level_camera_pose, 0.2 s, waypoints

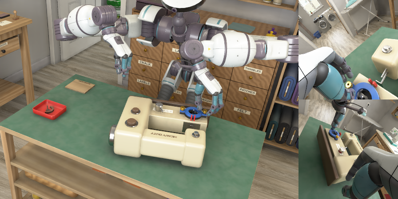R -68 670 1331, -1 100 0, 62 0 -79, 5, tips 22 40 153, 24 77 155, 9 54 93. L 295 734 1178, 0 100 -1, -81 1 59, 27, tips 21 -34 153, 34 -82 154, 9 -81 155. Base. Camera 874, 4 52 86, 100 -8 0
R483667583499600500562500421005t500500500i500500500m500500500 L574684545500600499419501559027t500500500i500500500m500500500 B500500500

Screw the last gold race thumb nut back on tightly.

L574683545502600500404502527027i500499500m500500499
